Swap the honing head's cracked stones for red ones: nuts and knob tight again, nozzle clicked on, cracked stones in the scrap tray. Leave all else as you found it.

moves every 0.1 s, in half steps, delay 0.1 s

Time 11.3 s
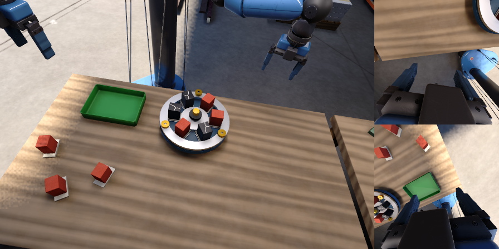C557 R398596368500600500410500544094e401547448 L593621389500600500410500544094e537579444

hold
B501501502
B505504506
B509509512
B514513518
B518517523
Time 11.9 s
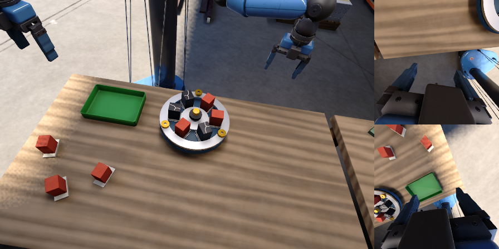C557 R402596364500600500409500542094e403547444 L597621390500600500409500542094e539579443

B522520528
B525524533
R502500499 B528526537
B530529540
B531530542
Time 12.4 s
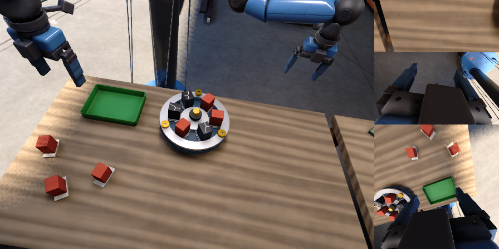C557 R428596340500600500405500531094e418547422 L618621389500600500405500531094e553579436

B532532544
B533532545
B533532544
B532531543
B531530542
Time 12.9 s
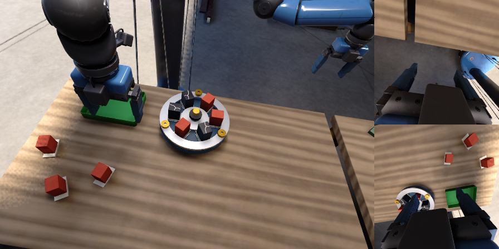C557 R468596313500600500401500514094e444547393 L647622394500600500401500514094e575579429

B529528539
B526525535
B523522531
L497496504 B520519527
B517515522
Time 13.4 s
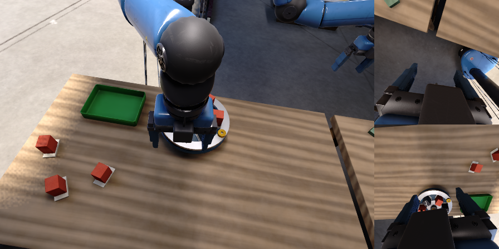C557 R504596297500600500400500500094e470547371 L670622401500600500400500500094e594579427

B513511517
B508507510
B503503504
hold
hold
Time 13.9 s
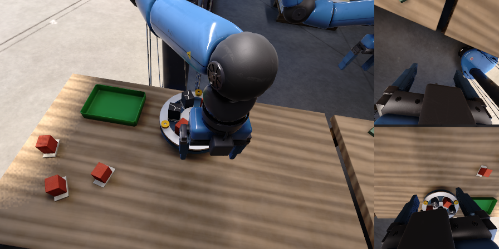C557 R516596292500600500400500496094e480546364 L677622404500600500400500496094e601579426

hold
hold
hold
R496512502500522500463 L493504495500506500460
R485522510500548500500 L476504493500514500460
